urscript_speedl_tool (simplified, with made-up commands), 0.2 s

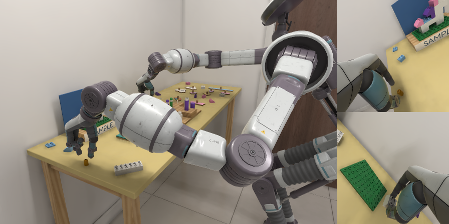R -129 380 1342, 20 94 30, -86 2 51, 13, tips 21 35 153, 23 81 154, 9 55 79. L -302 403 701, 0 100 0, 93 0 -37, 17, tips 22 -32 153, 23 -84 155, 9 -54 93. Base. Camera 461, 0 34 94, 100 1 0

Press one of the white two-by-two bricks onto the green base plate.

right: speedl(in_tool([0.151, 0.090, 0.029, 0.24, 0.00, 0.63]), a=5)
right: rq_move(255)
right: set_thumb([0.000, 0.000, 0.000])
right: set_index([0.000, 0.000, 0.000])
right: set_middle([0.000, 0.000, 0.000])
left: speedl(in_tool([0.000, 0.000, 0.000, 0.00, 0.00, 0.00]), a=5)
left: rq_move(219)
left: set_thumb([0.000, 0.000, 0.000])
left: set_index([0.000, 0.000, 0.000])
left: set_middle([0.000, 0.000, 0.000])
set_base([0.000, 0.000, 0.00])
